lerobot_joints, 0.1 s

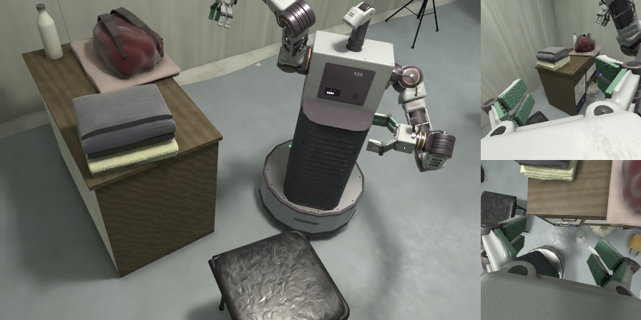R joints 142 -4 50 118 50 101 -72, 69 -587 1124, 40 -16 -90, -81 -53 -27, 112. L joints 48 26 -13 102 -64 83 -30, 524 72 1078, -14 -98 -10, -98 13 13, 112. Torso joints 131. Camera 1644 -220 2000, -68 -9 -73, -21 98 8
{"right_j1.pos": 141.7, "right_j2.pos": -4.3, "right_j3.pos": 50.2, "right_j4.pos": 118.0, "right_j5.pos": 50.2, "right_j6.pos": 100.8, "right_j7.pos": -72.3, "right_grip.pos": 100, "left_j1.pos": 47.5, "left_j2.pos": 25.6, "left_j3.pos": -12.9, "left_j4.pos": 102.1, "left_j5.pos": -63.6, "left_j6.pos": 82.8, "left_j7.pos": -30.4, "left_grip.pos": 100, "t1.pos": 130.6}

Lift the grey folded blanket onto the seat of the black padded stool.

{"right_j1.pos": 141.3, "right_j2.pos": -3.6, "right_j3.pos": 51.0, "right_j4.pos": 117.9, "right_j5.pos": 51.6, "right_j6.pos": 100.5, "right_j7.pos": -71.0, "right_grip.pos": 64, "left_j1.pos": 47.4, "left_j2.pos": 25.6, "left_j3.pos": -13.0, "left_j4.pos": 102.0, "left_j5.pos": -63.6, "left_j6.pos": 82.8, "left_j7.pos": -30.5, "left_grip.pos": 100, "t1.pos": 130.6}
